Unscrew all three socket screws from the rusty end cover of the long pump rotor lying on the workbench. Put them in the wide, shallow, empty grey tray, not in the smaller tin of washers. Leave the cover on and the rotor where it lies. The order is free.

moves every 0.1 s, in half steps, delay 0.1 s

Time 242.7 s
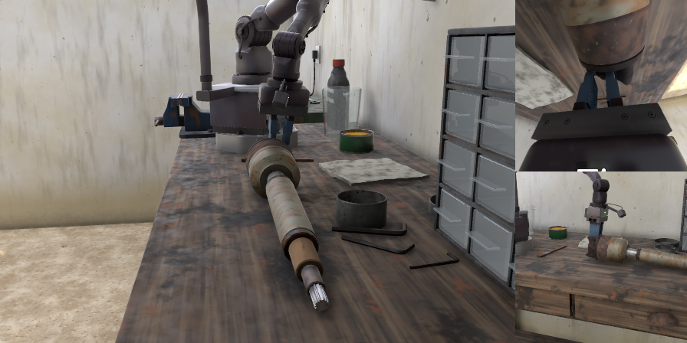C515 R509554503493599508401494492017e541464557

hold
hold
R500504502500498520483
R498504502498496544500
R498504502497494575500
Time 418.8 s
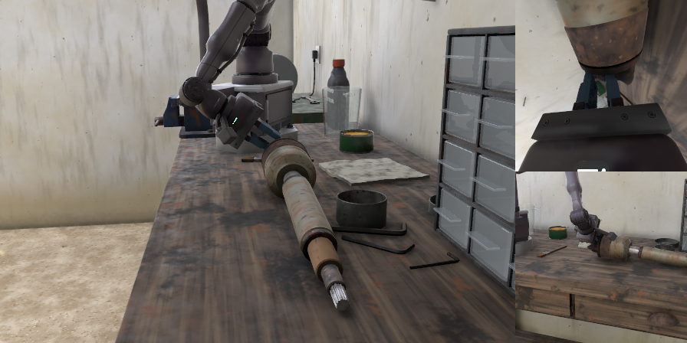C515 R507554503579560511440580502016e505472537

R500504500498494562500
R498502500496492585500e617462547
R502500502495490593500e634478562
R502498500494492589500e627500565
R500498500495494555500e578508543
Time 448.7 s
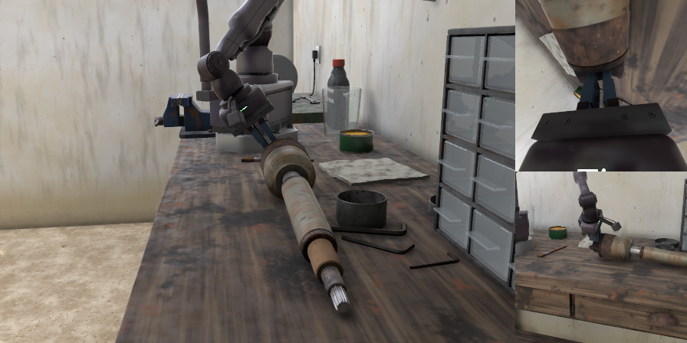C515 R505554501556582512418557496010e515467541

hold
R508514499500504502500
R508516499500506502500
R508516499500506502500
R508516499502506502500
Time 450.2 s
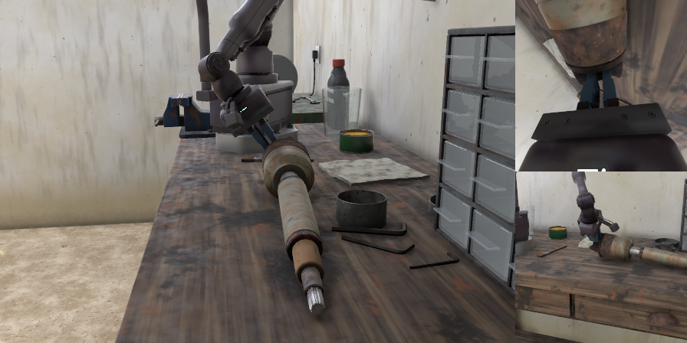C515 R505555502557582508418557501010e515466541

hold
R508516497502504502500
R506516497502504502500
R506514497
hold
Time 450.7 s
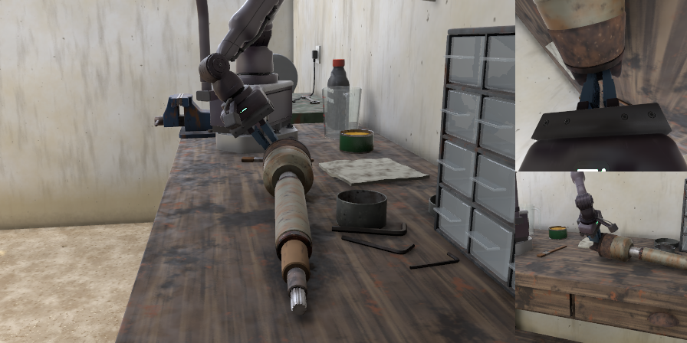C515 R506555502557582506418557504010e515466541

hold
R508514497502504504500
R508516497502506504500
R508516497502508502500
R508516497502508502500
hold
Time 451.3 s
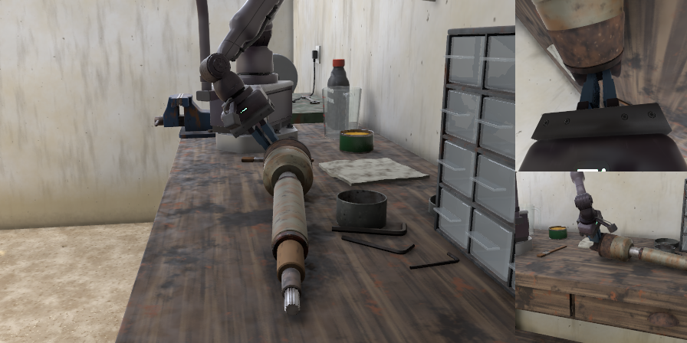C515 R506555502557582505418557507010e515466541

R508516497502506504500
hold
hold
R506514495502502502500
hold
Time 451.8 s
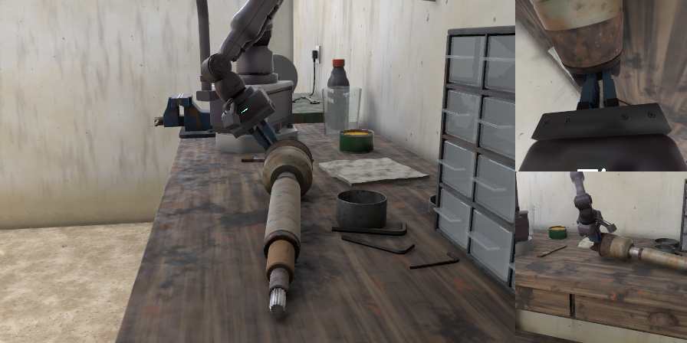C515 R506556502557582504418557508010e516465542

hold
R504510498
R502506498
R500502500
R500498500
hold
R498498502
hold
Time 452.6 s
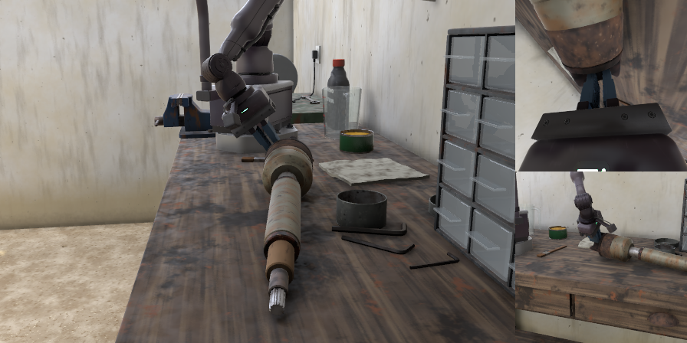C515 R506556502557582504418556508010e516465542

hold
R500498502503502506500
R504496500503502510500
R510496499503502516500
R512494499502502522500
R514494499502502526500
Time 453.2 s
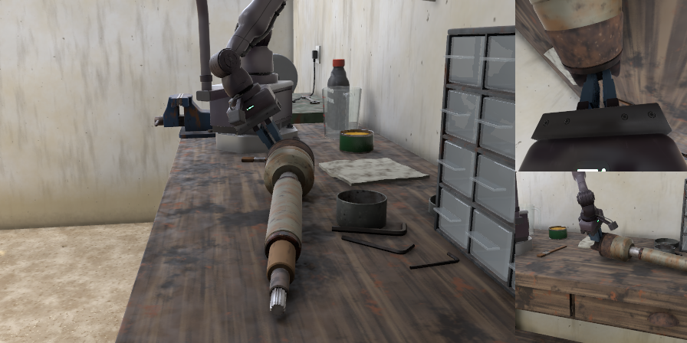C515 R508555502549587504413549509009e519464543

R514496499502502524500e546498522
R512496499502502518500
R508498499503502512500
R504498500503502508500
hold
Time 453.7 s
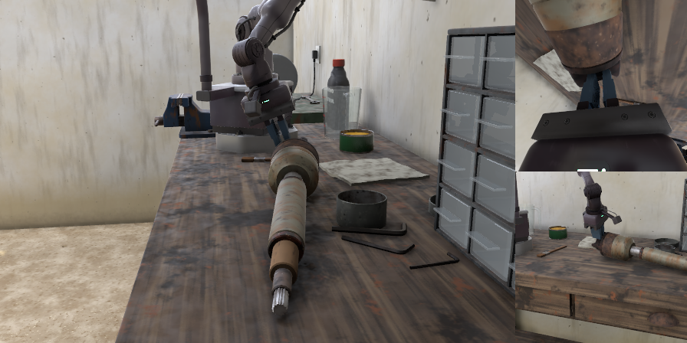C515 R512554501534594505406533510009e529463549

R498500502
hold
hold
hold
R500498500501502492510
R502496500500502482508
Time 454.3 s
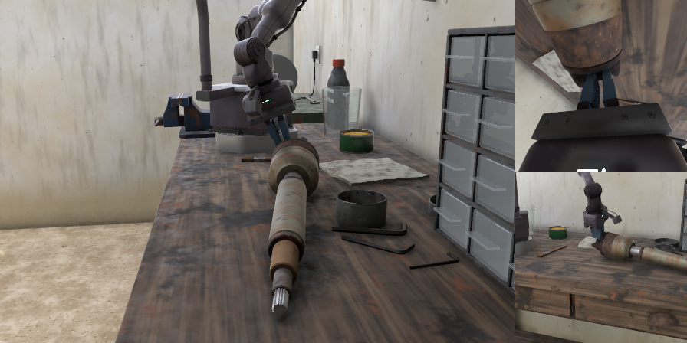C515 R511554501533594505406533510009e529463549

R502496500497504464500
R500498500495504448500
R500498500494504440500
R502500500495506442500e431530466
R502500500496504456500
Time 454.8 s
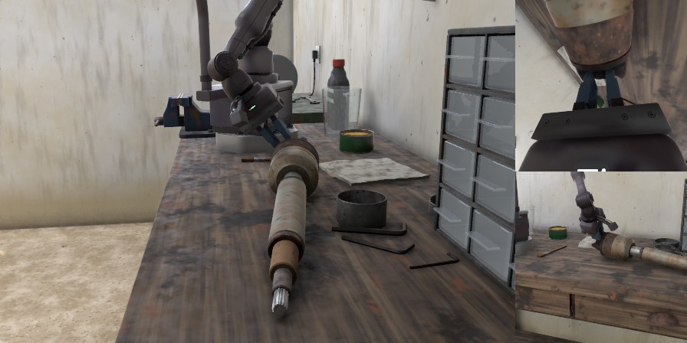C515 R511553501570572501429569512017e511466540

R502502500497502472500
hold
R500500500500500496500
hold
hold
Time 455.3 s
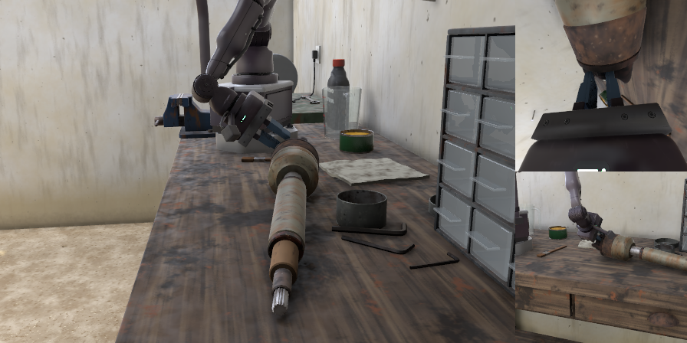C515 R512554501582558499443581511017e506469538

hold
hold
R500500500501500514483
R498502500503498530500
R500500500505494552500
R496500500507494572500
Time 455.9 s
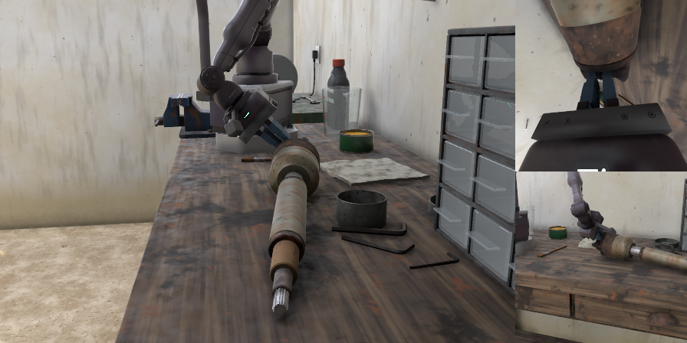C515 R512554501572570501431571511009e510467540

R498500500507494580500e607484550
R496502500505496576500e605504548
R498500500502498546500
R500498498501500514500
hold
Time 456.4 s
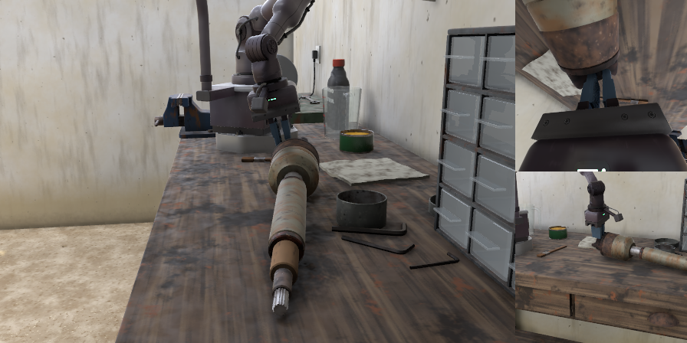C515 R511554502521598507403520509009e534464551

hold
R502498498499502490510
R502496498498502476508
R502496500496504454500
R502498502494506436500
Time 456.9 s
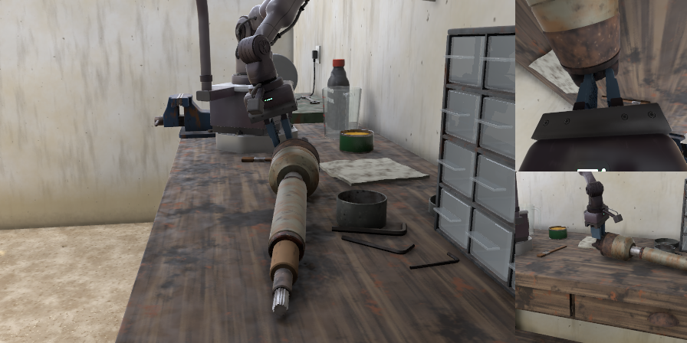C515 R511554501538592505408538511017e527462548

R502498500493506428500e408516456
R500500500494506432500
R500500500493504448500
R502500500495502466500
R502500500498502482500
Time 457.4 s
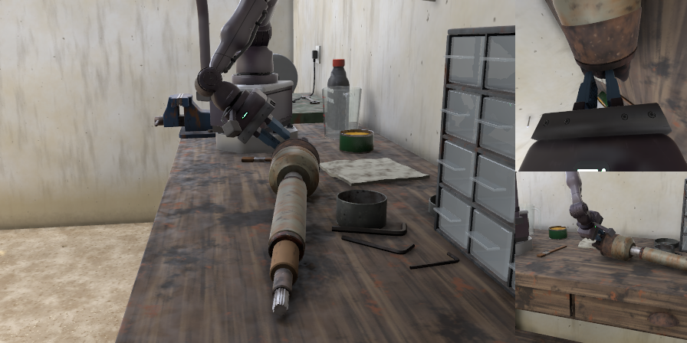C515 R512553501579562498439578511017e509467539

hold
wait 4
R502502500
hold
hold
hold
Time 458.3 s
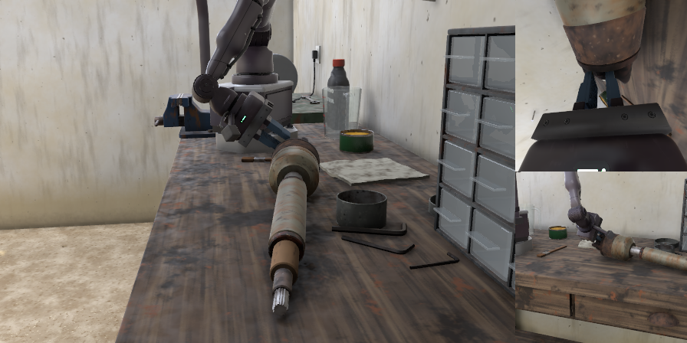C515 R512554501582558498443581511017e506469538

R498500500501498514483
R498502500503496530500
R500502500505496552500
R500502500507494570500e594472541
R498502502507494580500e609488548
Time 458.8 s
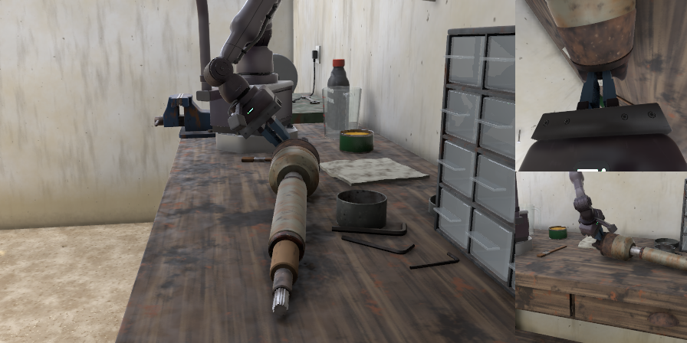C515 R512554501561579502421561511009e514464542

R494504501507496578500e603504547
R496502500504498548500
hold
hold
R500500500502502500500
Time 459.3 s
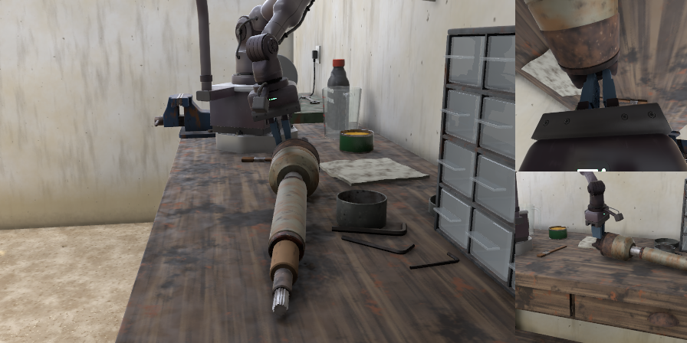C515 R512554501522597506403521508009e534464551

hold
hold
R502500500501504490510
R502498500500504476508
R502498500498506456500
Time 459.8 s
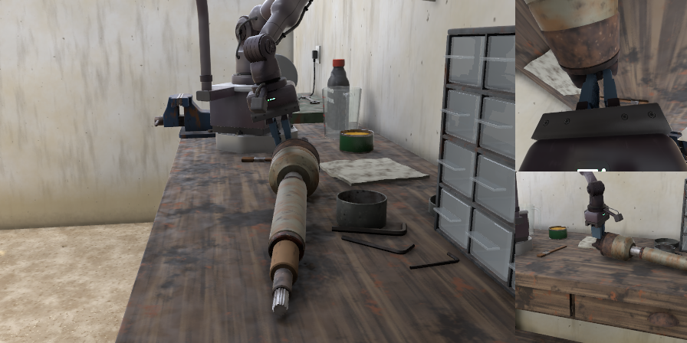C515 R512554501529595506405529509017e530463549

R498498500496506438500
R500498500493506430500e410516456
R500500500494506432500
R500500500495506448500
R502500500497504466500
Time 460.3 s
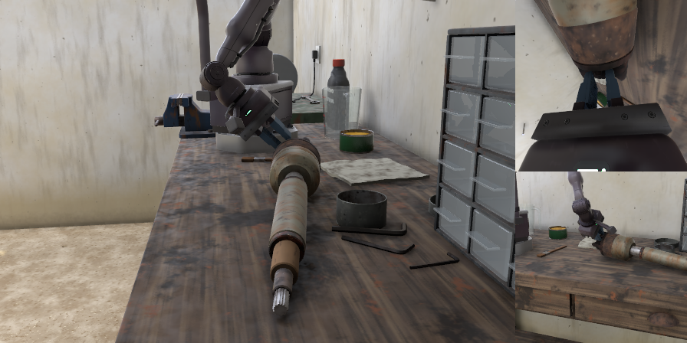C515 R512554501577564499437577512017e508467539

R502502500499502484500
R500502500500500496500
hold
hold
R500500500501498514483
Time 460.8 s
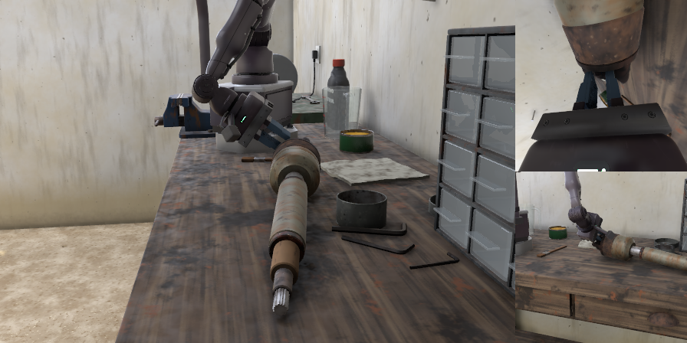C515 R512554501582558498443581512017e506469538

R498500500503498530500
R498504500505496552500
R498504500507494572500e594472541
R496504502508496582500e611486548
R496504502507498578500e603504547
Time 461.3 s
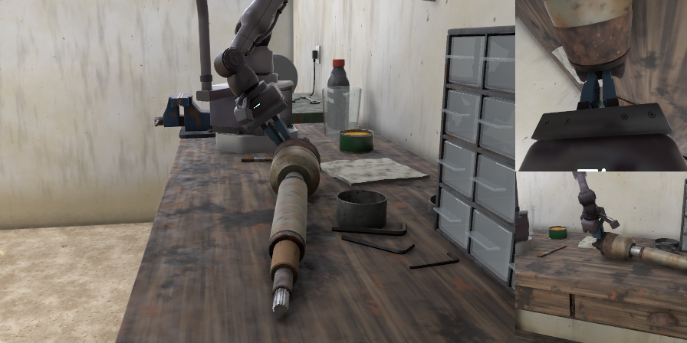C515 R512554501549587504413549509009e519463544

R496504500506500548500
R498502500504502518500
hold
hold
R502500500499502488510
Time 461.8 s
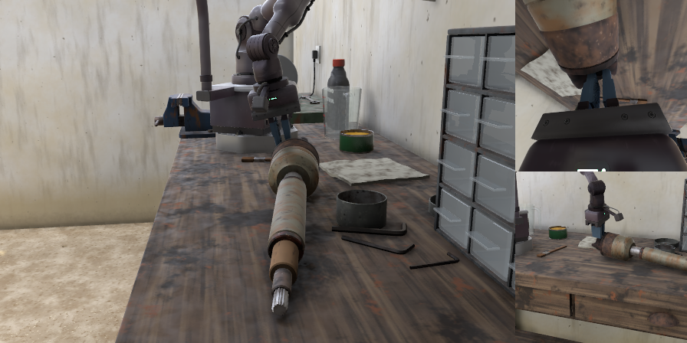C515 R511554501521598506402520509009e533463551

R504500500498504476508
R502500500498504456500
R500498500496506436500
R500498500493506428500e408516456
R500498500494506432500e416530460
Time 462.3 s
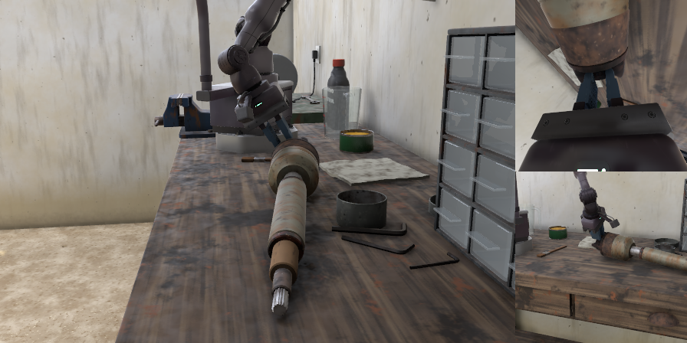C515 R512554501557582503418556512017e521462545

R500500500495504448500e435530472
R500500500497504466500e458524482
R502500500499502484500
hold
hold
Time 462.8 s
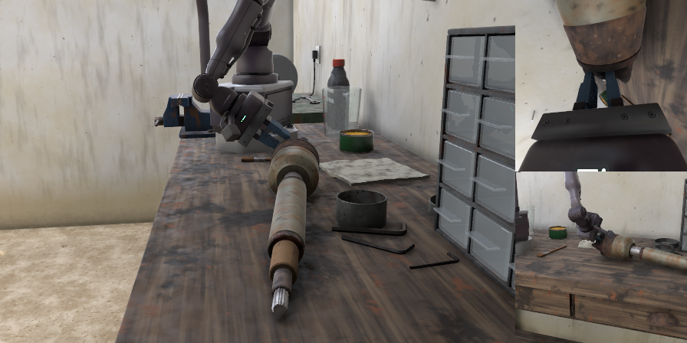C515 R512554501582558498443581511017e506468538

hold
R498502500501498512483
R498502500503498530500
R500500500505496552500
R500502500507494570500
R496502500507494580500e605484548
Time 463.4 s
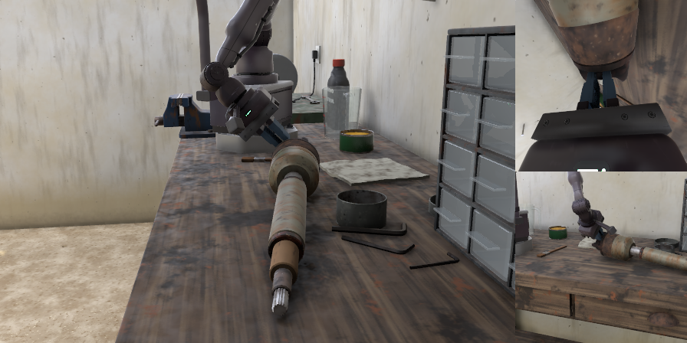C515 R512554501567575501426566511009e514464542

R494502501507496576500e605504546
R496500500504500548500e565510530
hold
hold
hold
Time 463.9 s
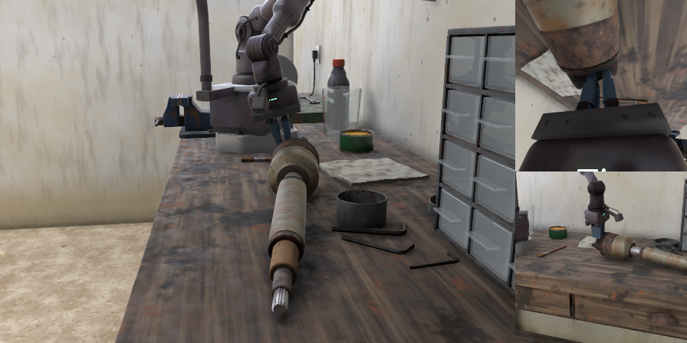C515 R511554502521598506402520509009e533463551

R502498500501502490510
R504496500500504476508
R502498500498506456500
R500498500496506438500
R500498500493506430500
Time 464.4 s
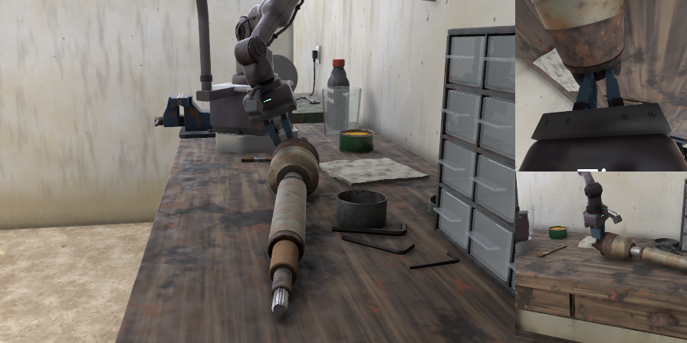C515 R512554501539592505408538511017e526462548

R500500500492506432500
R500502500495506446500e437534470
R502500500497504466500
R502500500499500484500
hold
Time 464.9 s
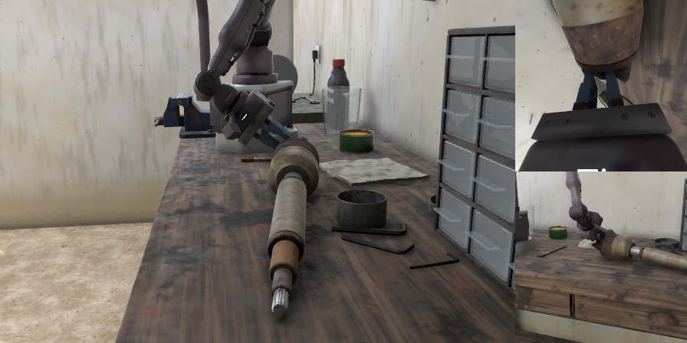C515 R512554501580560498441580512017e506468539

R500500500500500500500
hold
R500500500500500502483
R500500500501500514500
R500500500503498528500
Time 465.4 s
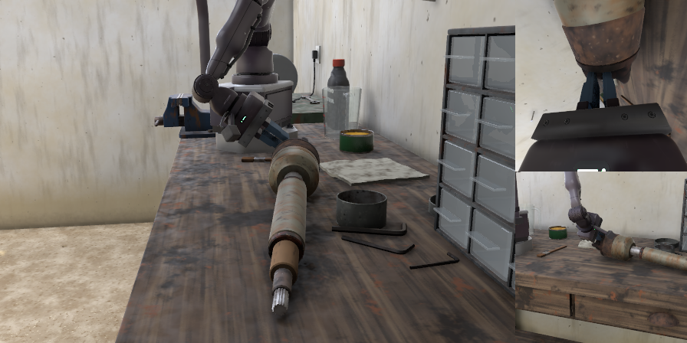C515 R512554501579561499439578512009e507467539

R498502500505496550500
R496502500507494572500
R496502502507494580500e607484548
R496502500507498576500
R498500500504500548500
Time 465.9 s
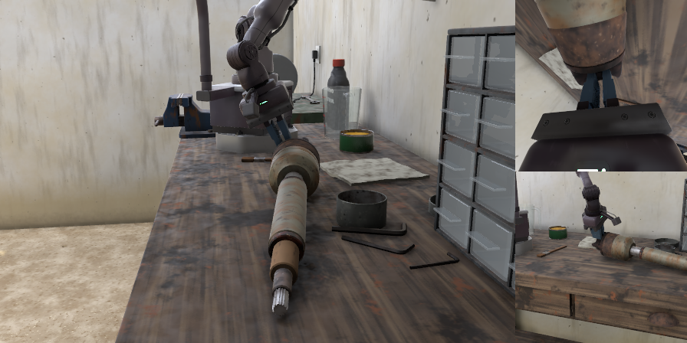C515 R512554501535594505406534509009e525462547

hold
hold
hold
R502498500501502490510
R502496500500504476508
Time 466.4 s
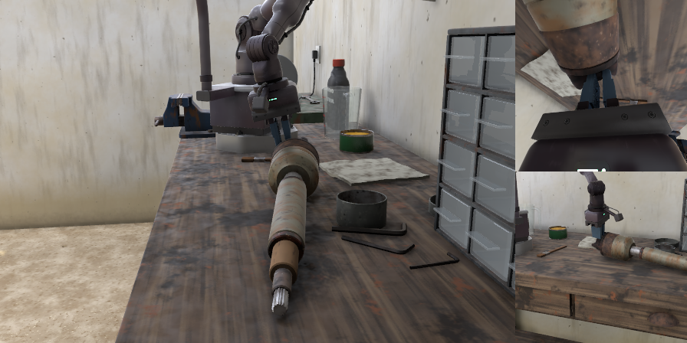C515 R511554501522597506403521509009e533463551

R502498500498506454500
R500500502496506436500
R500498500493506430500e410518458
R500498498494506432500
R502500500495504448500
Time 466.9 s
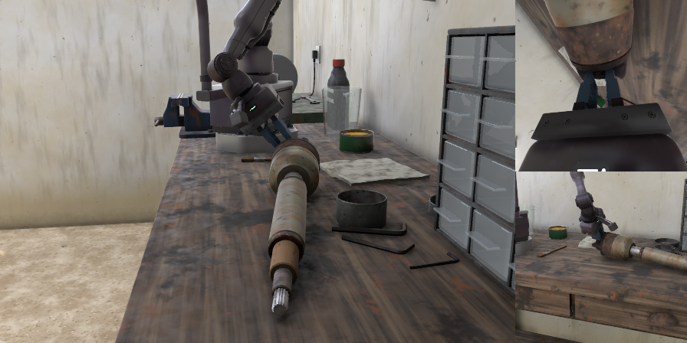C515 R512554501572570501431571512017e511465541

R502502500497504466500
R502502500499502484500
R500500500
hold
hold
